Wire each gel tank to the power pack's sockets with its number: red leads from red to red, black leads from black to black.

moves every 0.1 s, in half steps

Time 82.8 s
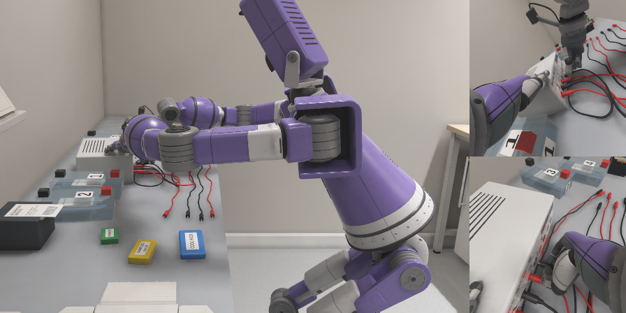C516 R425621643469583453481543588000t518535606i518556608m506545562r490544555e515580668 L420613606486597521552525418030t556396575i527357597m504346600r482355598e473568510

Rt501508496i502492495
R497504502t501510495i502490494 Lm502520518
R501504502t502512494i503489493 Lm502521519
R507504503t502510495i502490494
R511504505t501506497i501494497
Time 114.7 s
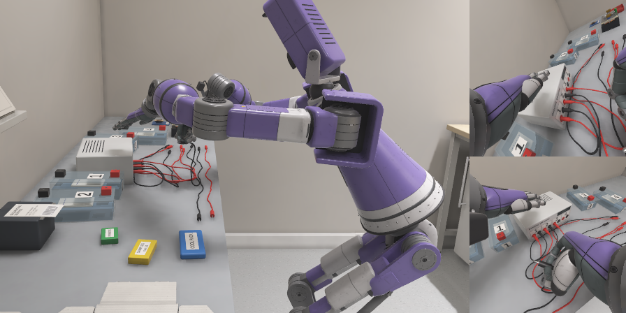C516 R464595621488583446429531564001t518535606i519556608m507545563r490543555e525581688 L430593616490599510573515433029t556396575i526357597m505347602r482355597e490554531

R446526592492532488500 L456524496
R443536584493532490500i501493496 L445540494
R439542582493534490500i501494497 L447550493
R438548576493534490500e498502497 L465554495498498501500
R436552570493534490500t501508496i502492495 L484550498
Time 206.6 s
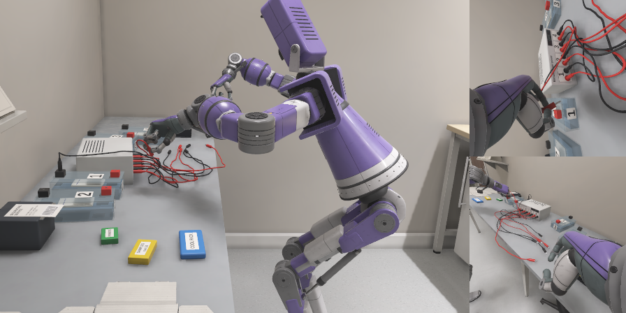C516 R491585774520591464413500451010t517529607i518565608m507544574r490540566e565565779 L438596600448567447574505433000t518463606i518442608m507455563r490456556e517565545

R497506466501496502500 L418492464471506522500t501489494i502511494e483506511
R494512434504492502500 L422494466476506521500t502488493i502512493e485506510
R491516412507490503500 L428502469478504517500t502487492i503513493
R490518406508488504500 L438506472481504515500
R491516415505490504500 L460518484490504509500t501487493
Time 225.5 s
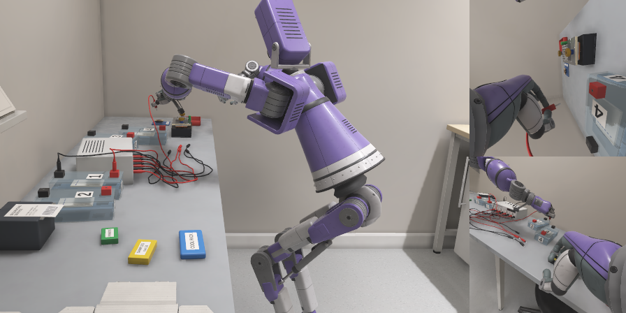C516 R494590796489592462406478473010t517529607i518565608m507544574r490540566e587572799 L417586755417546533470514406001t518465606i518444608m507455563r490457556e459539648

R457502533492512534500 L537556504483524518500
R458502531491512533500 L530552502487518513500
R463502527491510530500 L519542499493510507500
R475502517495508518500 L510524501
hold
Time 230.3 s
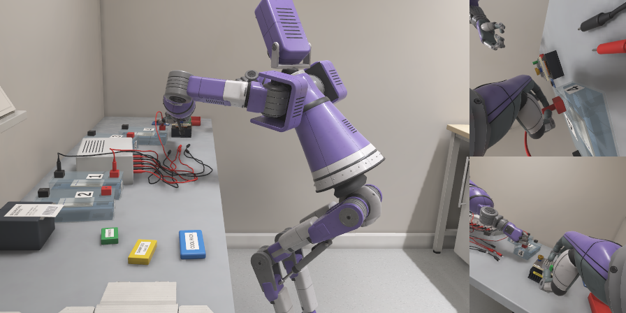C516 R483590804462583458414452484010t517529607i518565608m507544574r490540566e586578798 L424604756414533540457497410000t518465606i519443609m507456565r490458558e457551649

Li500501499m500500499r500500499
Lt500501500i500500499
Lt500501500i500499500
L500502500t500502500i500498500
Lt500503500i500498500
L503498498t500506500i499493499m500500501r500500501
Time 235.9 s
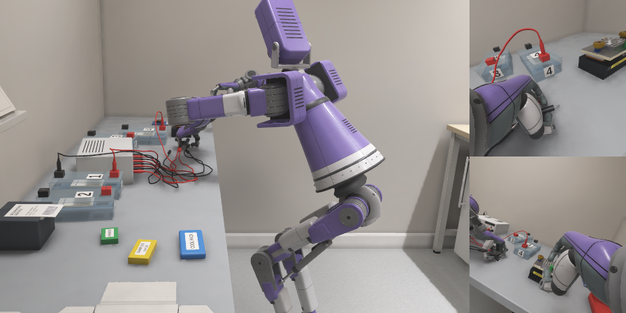C516 R483590803462583459414452484010t517529607i518565608m507544574r490540566e586578798 L456627741507592540599499484010t517471606i517435608m506457574r490459566e458572646

L509500499
L511500498
L509500499
L509500499
L509500499
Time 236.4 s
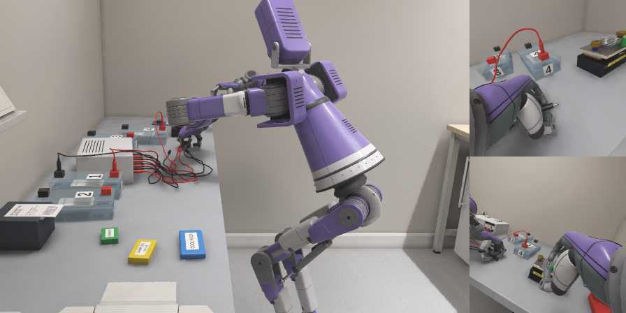C516 R483590803462583458414452484010t517529607i518565608m507544574r490540566e586578798 L458627741507592540599499484010t517471606i517435608m506457574r490459566e458572646

L511500498
L509500499
hold
L503500501
hold
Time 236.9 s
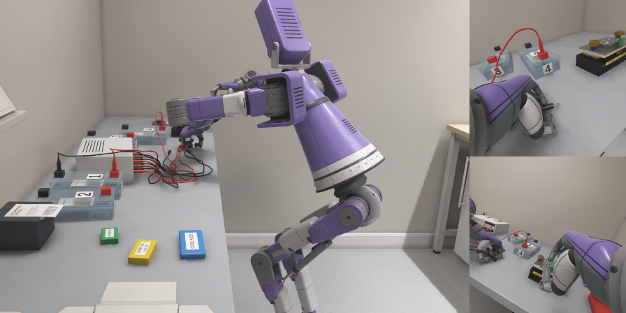C516 R483590803462583458414452484010t517529607i518565608m507544574r490540566e586578798 L460627740507592540599499484010t517471606i517435608m506457574r490459566e458573646

hold
hold
L494506499501508502500
L491512497501514502500
L491510494
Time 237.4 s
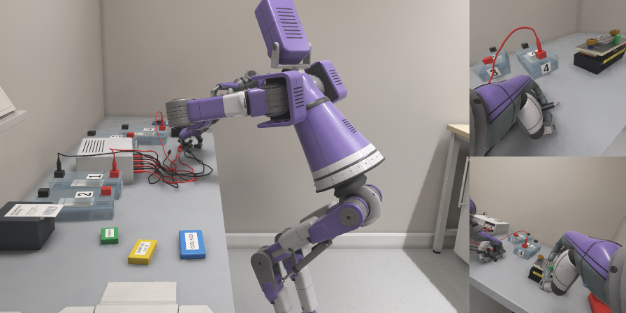C516 R483590803462583458414452484010t517529607i518565608m507544574r490540566e586578798 L459628740508591540598500479010t517471606i517435608m506457574r490459566e458573644

L496504498500504500500
hold
hold
R500500500 Li500501500
Lt500496500i500505500
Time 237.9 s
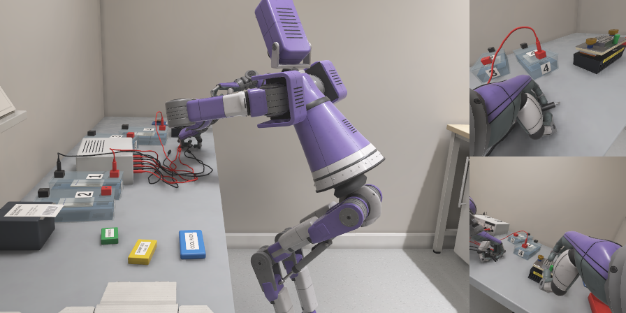C516 R483590803462583459414452484010t517529607i518565608m507544574r490540566e586578798 L459629740509591539597500477009t517471606i517435608m506457574r490459566e458573643

Lt500495500i501505500
Li501505500
Li501505500
Li500505500
Lt500499500i500505500
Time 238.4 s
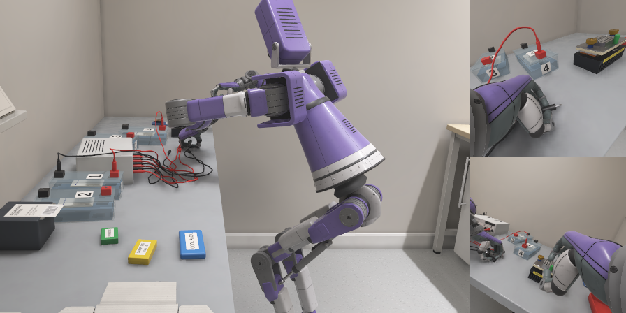C516 R483590803462583458414452484010t517529607i518565608m507544574r490540566e586578798 L459629740509591540597500477001t518466606i518442608m506457574r490459566e458573643

Lt500501499i500501499
Lt500495497i501505496m500500498r500500499
L499492498t501490494i502510493m500500497r500500497e498488501
L493470500498502504500t501488494i502511494m500500497e494472499
L481444501494506509500t501491496i502509496m500500497r500500497
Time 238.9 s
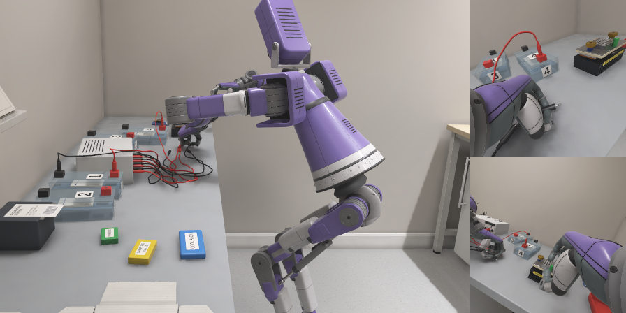C516 R483590803462583458414452484010t517529607i518565608m507544574r490540566e586578798 L458625740508592538597502476000t518465605i519444607m506457571r490459563e457570643

L465424502486512514500t501495499i501505499m500500497r500500497
L453414502482516520500t501496498m500500497
L449416503480518523500m500500497r500500497e498434508
L445420504478518525500m500500497r500499497e500434507
L442426503478518525500t500494497i501507497m500500497e503440508
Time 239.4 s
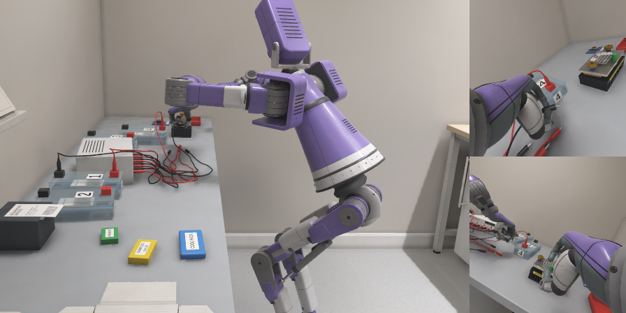C516 R483590803462583458414452484010t517529607i518565608m507544574r490540566e586578798 L444604740494597522591514461000t518465606i519444608m506457566r490459558e457555645

L437428504478520525500
L437432504479520526500t500494498m500499498r500499498
L436436505479518526500t500492497i501507496
L428438505479518526500t501491496i502509495m500499498
L427444506480520523500t501489494i502510494m500499499r500499499
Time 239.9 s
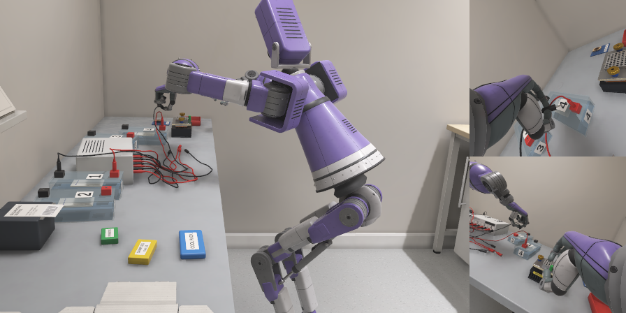C516 R483590803462583459414452484010t517529607i518565608m507544574r490540566e586578798 L428588740476597507580524444000t518465606i519444608m506456564r490458556e458544647

L424448505478520525500t502488494i502511494e508468516
L421452505479518526500t502486493i501512493
L420458506479518526500t502486492i500513492
L416464504479520526500
L413468503479520526500
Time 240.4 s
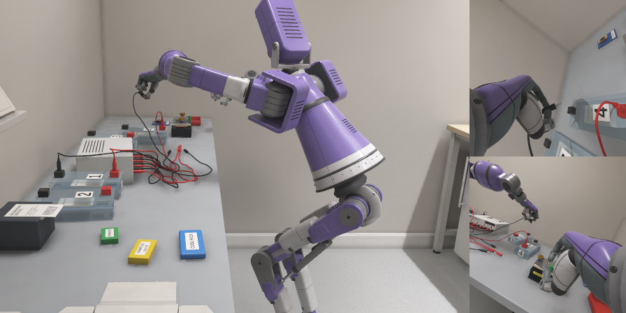C516 R483590803462583459414452484010t517529607i518565608m507544574r490540566e586578798 L404575742453588494560527425000t518465606i519444608m506455563r490457556e460539652

L412474502479518526500
L413480500479518526500
L410486495479520526500e505506533
L410496491478520525500
L410504484479520526500
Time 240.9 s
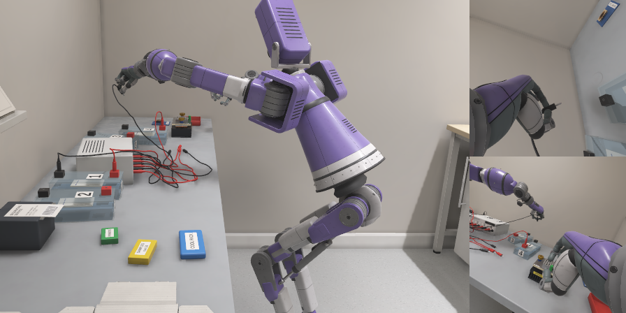C516 R483590803462583459414452484010t517529607i518565608m507544574r490540566e586578798 L382570741435575488543523413000t518465606i519444608m506455563r490457556e461541661

L413518474479520526500
L419532463479520526500
L433544454479520526500
L446556445477518527500
L460566438476518526500t501487493i503512492
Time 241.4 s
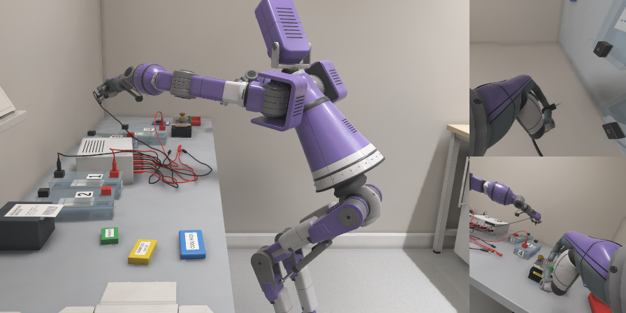C516 R483590803462583459414452484010t517529607i518565608m507544574r490540566e586578798 L361580729416553488521511403000t518465606i519444608m506455563r490457556e460551662

L474570440480518523500t501492496i502508495m500500499
L483572446482516520500t500494497i501506496
L491566458487514516500i501506497
L497552473492508510500
L500536486
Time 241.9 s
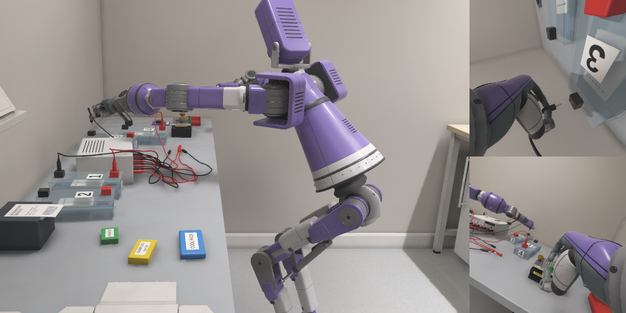C516 R483590803462583458414452484010t517529607i518565608m507544574r490540566e586578798 L358596718408539493509501400000t518465606i519444608m506455562r490457556e457561649

L501518494
hold
hold
hold
L501506502497502507500
L501510502497502514500
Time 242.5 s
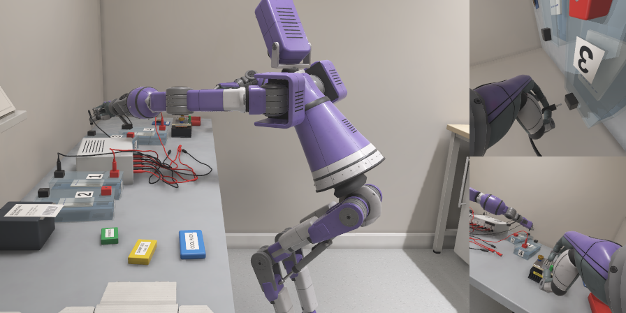C516 R483590803462583458414452484010t517529607i518565608m507544574r490540566e586578798 L358598718407537493508500400000t518465606i519444608m506455562r490457556e457563648

L500512500497500514500
L499506498498500511500
L501506502498500508500
L500510500
L499510503
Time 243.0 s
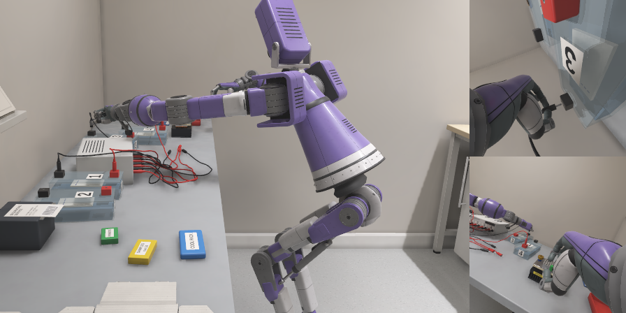C516 R483590803462583458414452484010t517529607i518565608m507544574r490540566e586578798 L358600718405530492508500400000t518465606i519444608m506455562r490457556e458571647

L500510500
L500508500
L499508498
L500506500
Li502507496m500500501
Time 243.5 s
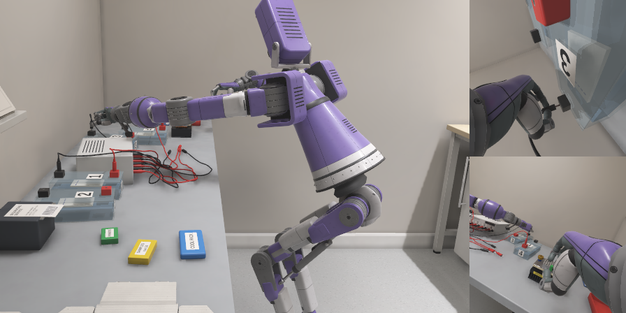C516 R483590803462583459414452484010t517529607i518565608m507544574r490540566e586578798 L358601718405530493508500400000t517465606i519444608m506455562r490457556e458572648

Lt501492496i502508495
Lt501490495i502510494
Lt502487493i502513491
Lt503480488i504519486r500500501
L499504496t504477485i505521483
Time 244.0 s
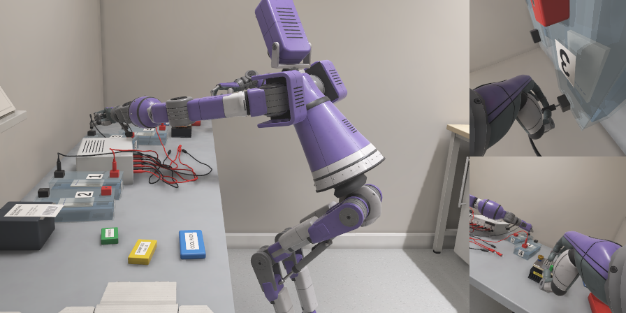C516 R483590803462583458414452484010t517529607i518565608m507544574r490540566e586578798 L358601718405530492508500400000t517465606i519444608m506455563r490457556e458572648

L499506496i505522483
L498510497
L499514498t503477485r500500499
L499516498
L501518497
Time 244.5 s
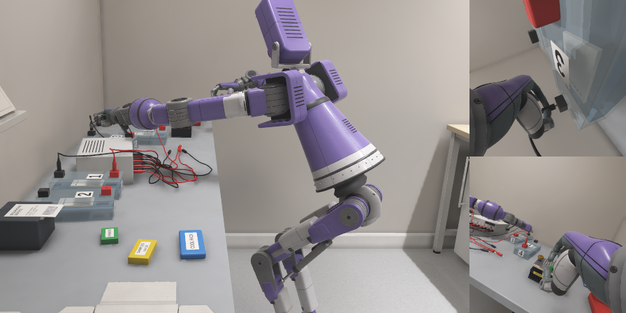C516 R484590803462583459414452484010t517529607i518565608m507544574r490540566e586578798 L358603718405529493508500400000t517464606i518444608m506455563r490457556e458573648

L501522497
L499524498
L499526498
hold
hold
hold
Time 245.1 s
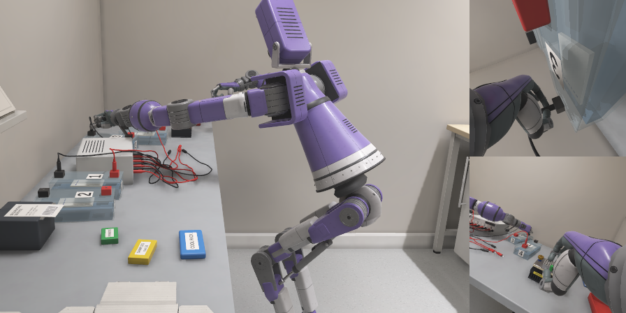C516 R484590803462583459414452484010t517529607i518565608m507544574r490540566e586578798 L358604718405529493508501400000t516463606i518443609m506455563r490457555e459575649

L501514497t505481488i505520485m500500499
L501510497t504486492i504517489
L501506497t504490495i503513492
L501502497t503494497i502510494
L499500498t503495497i502508495
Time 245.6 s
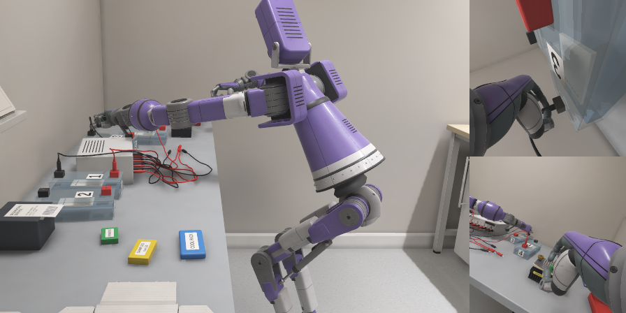C516 R484590803462583458414452484010t517529607i518565608m507544574r490540566e586578798 L358604718405530493508500400000t517464606i518444609m506455562r490457555e459574648

L499500498t502496498i502507496
Lt501497499i501506497m500500501
Lt500498499i500505497m500500502r500500501
Lm500501503r500501502
Li501504498m500501503r500501503
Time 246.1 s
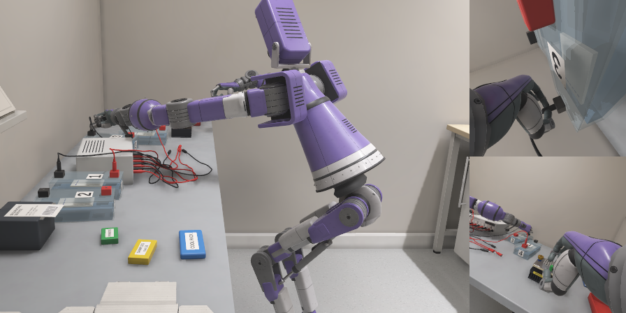C516 R483590803462583458414452484010t517529607i518565608m507544574r490540566e586578798 L358604718405530492508500400001t518465607i518444609m506455564r490457556e459574648

Lt501498499i501503498r500501502
Lt500499500i500501500m500499499r500500499
Lt500501500i499500500m500500498r500499498
Lt500502500i500499500m500499498
L499502498t500503500i500499499
Lt500503500i500498499
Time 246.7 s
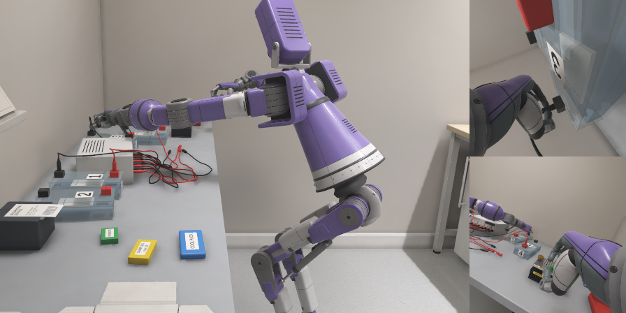C516 R483590803462583458414452484010t517529607i518565608m507544574r490540566e586578798 L358604718405530492508500400002t518466606i518442609m506455563r490457556e459574648

L504498499t500506501i499493499m500500502r500501501
L524480503t500504500i499492499m500501505r500502505
L544456504t500502500i499495500m500502507r500501505e493476447
L551428504i500499500m500501507r500501505
L543418503m500500506r500501505
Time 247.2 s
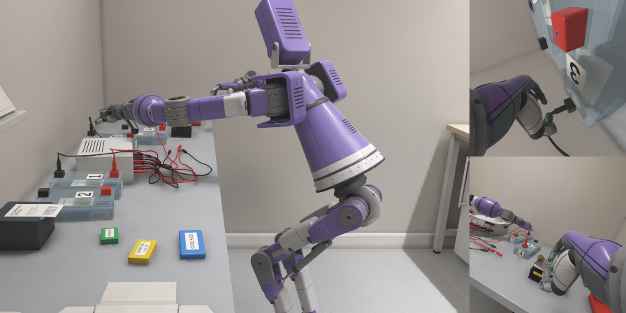C516 R483590803462583458414452484010t517529607i518565608m507544574r490540566e586578798 L364598718405529492508500400011t518471607i517434608m506457569r490458561e457570639

L524424503i500501500
L511440502r500501503
L503464501m500500501
L500486500r500500501
hold
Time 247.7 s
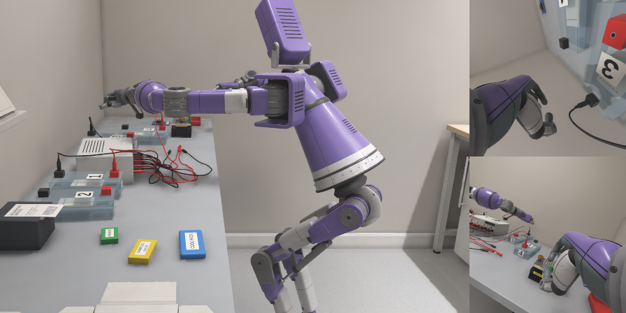C516 R483590803462583458414452484010t517529607i518565608m507544574r490540566e586578798 L369583718405530492508500400010t518471607i517435608m506457574r490460566e457562636

hold
hold
L503502501503500498500
L511504505509498492500
L520504508516494484500e501494497
L532506512525490476500e499492496
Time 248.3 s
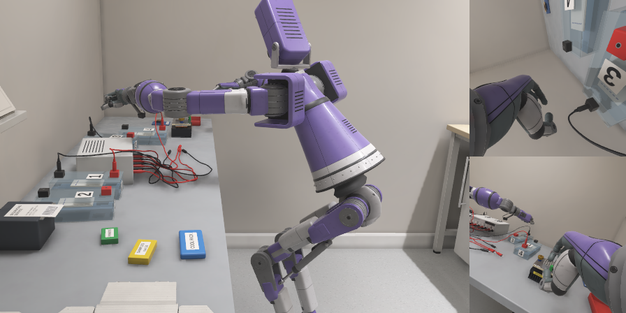C516 R483590803462583459414452484010t517529607i518565608m507544574r490540566e586578798 L371584719407535493510505401010t518471607i517435608m506457574r490460566e457562636

L544508516534486468500e500494493
L555512521540482459500e501500494
L566508523544480454500e502498492
L579510524547476449500e500498493
L589508522550472445500e501498490
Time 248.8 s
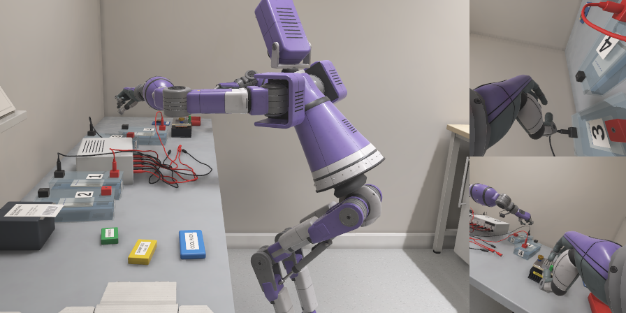C516 R483590803462583458414452484010t517529607i518565608m507544574r490540566e586578798 L387587724428569498533532411010t518471607i517435608m506457574r490460566e457561634

L597504519550468442500e501498490
L601502514549466440500e501498490
L606502511548462439500e501498490
L606498503542460440500e501496494
L601496497536460447500e501496494
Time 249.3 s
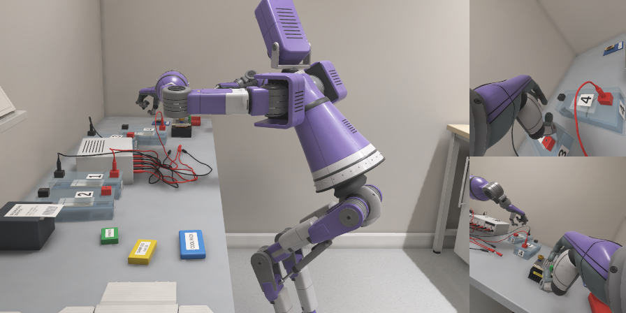C516 R483590803462583458414452484010t517529607i518565608m507544574r490540566e586578798 L415589728470594517576534445010t518471607i517435608m506457574r490460566e457561631

L597496490532460452500e501498494
L589498486528460455500e501498490
L579496481522464461500e501498494
L568496479518466469500e501498490
L556496479514470474500e500498493
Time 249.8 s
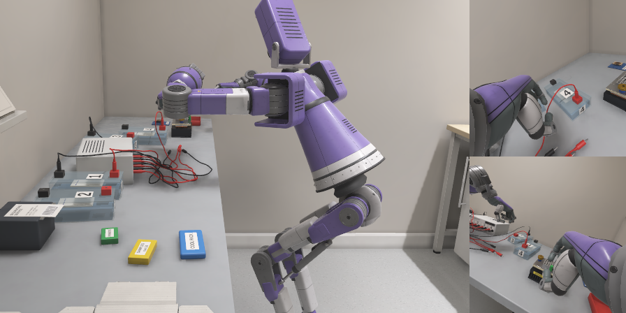C516 R483590803462583458414452484010t517529607i518565608m507544574r490540566e586578798 L439588724496594535598511481010t518471607i517435608m506457574r490460566e457561629

L544498480510476479500e501498497
L532498483507482486500e501498497
L521498488504488492500
L509500496502494496500
L503500501
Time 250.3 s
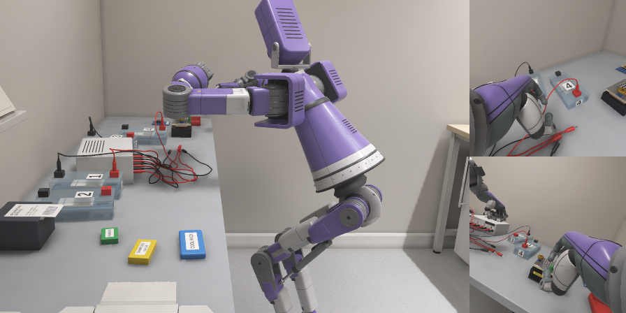C516 R483590803462583458414452484010t517529607i518565608m507544574r490540566e586578798 L447587721501591541600501496010t518471607i517435608m506457574r490460566e457560628

hold
hold
L500528500
L500560500
L499588498
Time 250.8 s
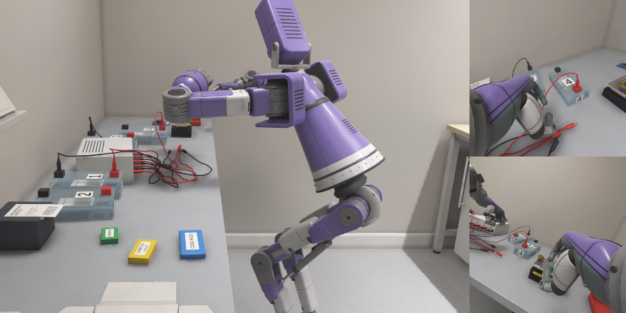C516 R483590803462583459414452484010t517529607i518565608m507544574r490540566e586578798 L446595721501591541600500496010t518471607i517435608m506457574r490460566e457564627

L500598500e506544491
L501592504e506538498
L501580509500500500500e505534504
L501562516
L501546519
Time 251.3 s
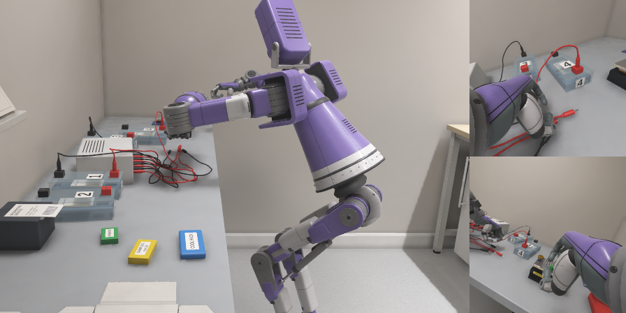C516 R483590803462583459414452484010t517529607i518565608m507544574r490540566e586578798 L447616724502591541600500496010t518471607i517435608m506457574r490460566e459574628

L501522512
L501508504
hold
hold
L501510526
L501522548
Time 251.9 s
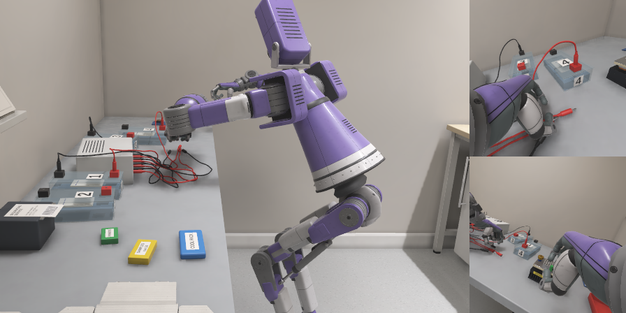C516 R483590803462583459414452484010t517529607i518565608m507544574r490540566e586578798 L447618725501591540600500496010t518471607i517435608m506457574r490460566e459576631

L502534549
L502542539
L501540523
L499532510e502510511
L499516503
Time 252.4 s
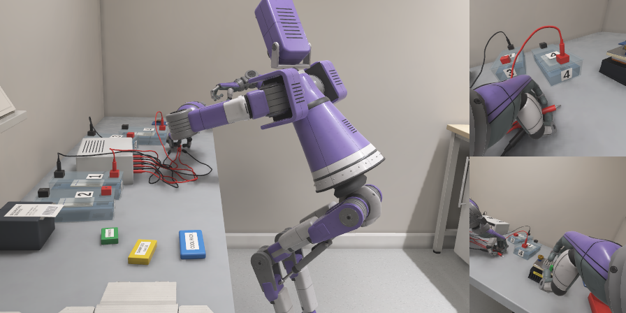C516 R483590803462583459414452484010t517529607i518565608m507544574r490540566e586578798 L447627735502592540600500496010t518471607i517435608m506457574r490460566e460581640

L500504500
hold
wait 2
L500502500499500498500t500497500i501503500
Lt500495500i501505500
hold
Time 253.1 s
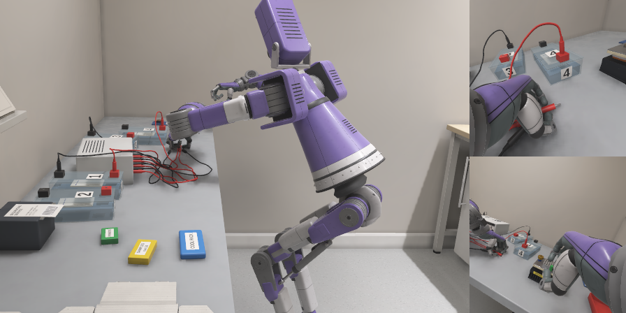C516 R483590803462583459414452484010t517529607i518565608m507544574r490540566e586578798 L447629735502592540600499496007t518469607i518437608m506457574r490460566e460581640

Li500505500
Li500505500
Lt499499500i500505500
Li500501500
L500498500t500497498i501504498m500500499r500500499
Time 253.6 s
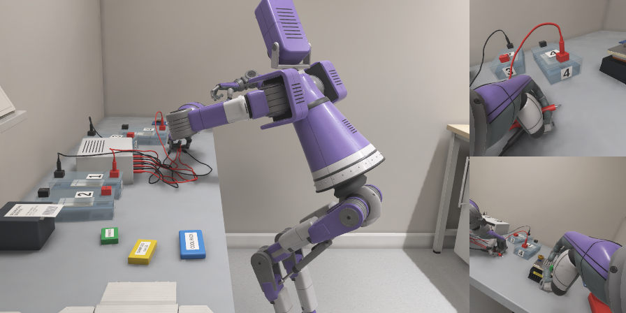C516 R483590803462583459414452484010t517529607i518565608m507544574r490540566e586578798 L447629735502592540600499496001t518466607i518442608m506457574r490460566e460581640

L497478499497502502500t501492495i502508495m500500497r500500497
L492454498493506507500t501490494i502511493
L490444499485512513500t501495497i501506497m500500497r500500497
L487446499478516517500t501495498m500500497r500500497
L487452499475520520500m500500497e491454516
